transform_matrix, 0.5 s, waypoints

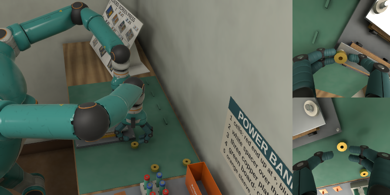R 514 -152 857, 0 0 -100, 96 -26 0, 33, tips 0 -26 129, 12 24 131, -12 24 131. L 509 58 869, -1 0 -100, -89 -45 1, 26, tips 0 23 129, 12 -20 131, -12 -21 131. Base. Camera 331 -1036 1690, 20 79 -58, 97 -24 1
right matrix: 0.264 0.965 0.000 0.514 0.965 -0.264 0.005 -0.152 0.004 -0.001 -1.000 0.857; gripper: 0.033; thumb: 0.000 -0.026 0.129; index: 0.012 0.024 0.131; middle: -0.012 0.024 0.131
left matrix: 0.455 -0.891 -0.008 0.509 -0.891 -0.455 -0.004 0.058 0.000 0.009 -1.000 0.869; gripper: 0.026; thumb: 0.000 0.023 0.129; index: 0.012 -0.020 0.131; middle: -0.012 -0.021 0.131
base: 0.000 0.000 0.000

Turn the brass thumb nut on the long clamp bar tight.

right matrix: 0.263 0.965 0.000 0.514 0.965 -0.263 0.005 -0.152 0.005 -0.001 -1.000 0.856; thumb: 0.000 -0.026 0.130; index: 0.012 0.025 0.131
left matrix: 0.997 0.081 -0.006 0.508 0.081 -0.997 -0.004 0.058 -0.006 0.003 -1.000 0.870; gripper: 0.027; index: 0.012 -0.022 0.131
